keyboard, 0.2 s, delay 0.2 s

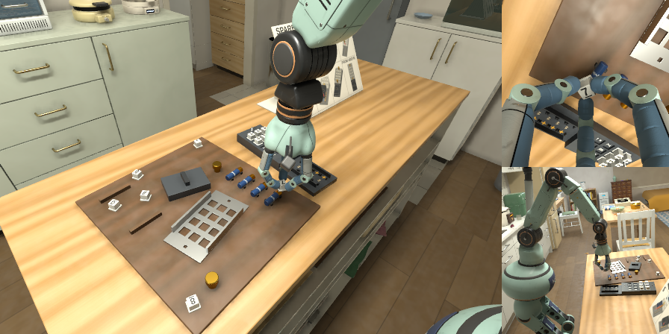R 81 385 431, -1 100 0, -78 -1 63, 15, tips 0 -15 146, 13 7 146, -15 9 146. Base. Camera 467, 3 63 78, 100 -4 0

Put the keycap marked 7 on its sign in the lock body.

> a3 w24 k1 e20 x15 middle 1 -1 -1
